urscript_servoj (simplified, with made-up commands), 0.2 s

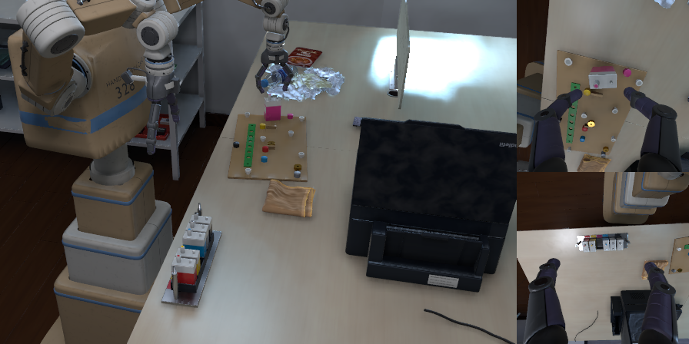R joints 153 36 -113 126 -75 48 86, 281 -245 386, 0 0 -100, 0 100 0, 126, tips 0 -74 146, 0 74 147. L joints 114 69 -132 81 -70 11 -51, 344 564 130, 0 0 -100, 89 46 0, 63, tips 0 40 146, 0 -40 147. Torso joints 504. Base. Camera 787 -1399 1094, -20 81 -55, 97 25 2
right: servoj([2.6646, 0.6360, -1.9749, 2.1922, -1.3030, 0.8410, 1.4940])
right: rq_move(0)
right: set_thumb([0.000, -0.074, 0.146])
right: set_index([0.000, 0.074, 0.147])
left: servoj([1.9848, 1.1988, -2.3039, 1.4181, -1.2288, 0.1864, -0.8904])
left: rq_move(127)
left: set_thumb([0.000, 0.040, 0.146])
left: set_index([0.000, -0.040, 0.147])
set_torso([0.504])
set_base([0.000, 0.000, 0.0000])

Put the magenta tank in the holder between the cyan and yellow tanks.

right: servoj([2.6646, 0.6380, -1.9757, 2.1922, -1.3033, 0.8407, 1.4928])
left: servoj([1.9852, 1.1981, -2.3036, 1.4197, -1.2299, 0.1852, -0.8885])
left: set_index([0.000, -0.039, 0.147])
set_base([-0.001, 0.008, 0.0003])
